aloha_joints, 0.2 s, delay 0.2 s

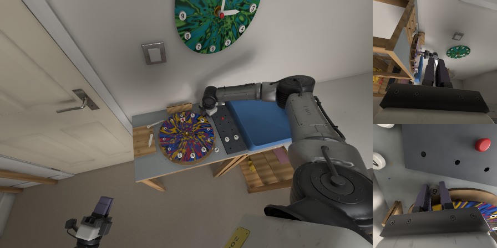R joints 59 67 -87 93 75 -66 126, 461 -452 13, 0 -1 -100, -99 11 0, 22. L joints 70 59 -124 118 81 43 -115, 418 163 118, 57 -82 2, -1 1 100, 8. Torso joints 467. Base. Head -43 59. Camera 209 -46 692, 37 -35 -86, -69 -73 0
[1.222, 1.025, -2.169, 2.052, 1.419, 0.742, -2.000, 0.08, 1.036, 1.169, -1.526, 1.631, 1.310, -1.145, 2.197, 0.24, 0.467, 0.000, 0.000, 0.000, -0.758, 1.038]

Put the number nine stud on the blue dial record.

[1.222, 1.024, -2.169, 2.051, 1.419, 0.742, -2.000, 0.10, 1.067, 1.191, -1.506, 1.682, 1.320, -1.198, 2.198, 0.00, 0.467, 0.000, 0.000, 0.000, -0.759, 1.037]
